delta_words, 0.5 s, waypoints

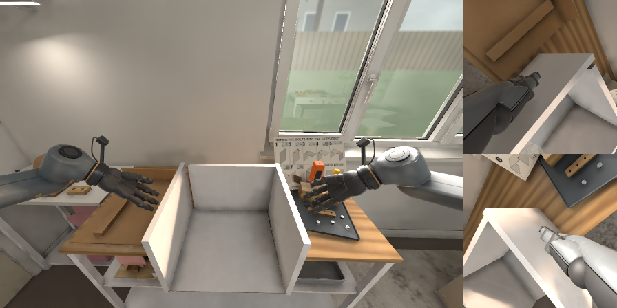R 228 335 376, -99 14 5, 14 94 31, 27, tips 58 103 74, 33 141 99, 6 153 101, -22 144 97. L -236 339 393, 99 13 1, 13 -94 -31, 28, tips 58 -103 74, 33 -142 97, 6 -153 101, -22 -144 97. Base. Head 1 30. Camera 1419, 0 50 87, 100 0 0

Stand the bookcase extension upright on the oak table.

R up 1 near 1 tipaway 0t500500500i501502498m500500500r500500500 L up 1 near 2 tipaway 0 open 1t500500500i500500500m500500500r500500500 B556500500
